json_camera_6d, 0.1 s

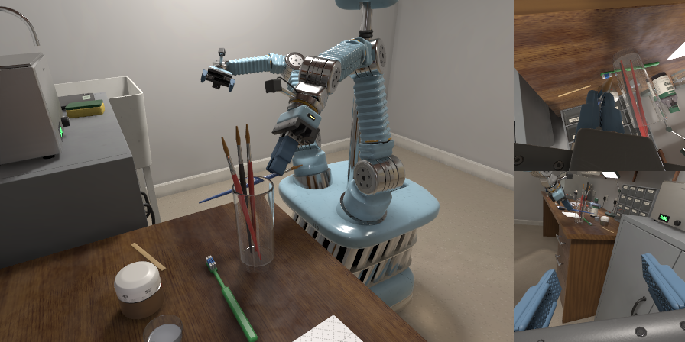R -145 -324 1232, 3 49 -87, -94 -27 -18, 94. L 38 -7 656, -43 88 -23, 41 -4 -91, 6. Camera 391, -5 -90 -43
{"right": {"position": [-0.145, -0.324, 1.232], "rotation": [0.327, -0.827, -0.457, -0.945, -0.273, -0.181], "gripper": 0.094}, "left": {"position": [0.038, -0.007, 0.656], "rotation": [0.808, 0.481, 0.342, 0.408, -0.038, -0.912], "gripper": 0.006}}

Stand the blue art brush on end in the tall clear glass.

{"right": {"position": [-0.145, -0.324, 1.232], "rotation": [0.328, -0.827, -0.457, -0.944, -0.274, -0.182], "gripper": 0.094}, "left": {"position": [0.043, -0.017, 0.646], "rotation": [0.862, 0.471, 0.188, 0.283, -0.139, -0.949], "gripper": 0.000}}
